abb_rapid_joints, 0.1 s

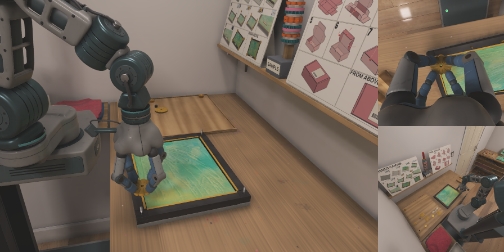R joints 103 -80 2 131 -1 47 -57, 284 -266 101, 0 1 -100, 82 57 1, 36, tips 0 -27 156, 27 0 156, 0 28 156, -28 0 156. Torso joints 560. Base. Camera 256 -844 520, 21 87 -44, 97 -23 1
MoveAbsJ [102.8,-80.2,2.5,130.5,-0.9,47.0,-56.6], vmax, fine, tool0;
g_MoveTo 36.2;
Set_thumb [0.0,-26.8,156.1];
Set_index [27.4,0.0,156.0];
Set_middle [0.0,28.4,156.3];
Set_ring [-27.7,0.0,156.1];
Set_torso [559.7];
Set_base [0.0,0.0,0.0];

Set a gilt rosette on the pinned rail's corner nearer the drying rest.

MoveAbsJ [104.1,-76.2,5.9,129.3,-0.3,44.6,-62.4], vmax, fine, tool0;
g_MoveTo 21.6;
Set_thumb [0.0,-12.8,150.1];
Set_index [5.4,0.0,145.0];
Set_middle [0.0,5.4,145.3];
Set_ring [-5.8,0.0,145.1];
Set_base [-0.1,0.0,0.0];
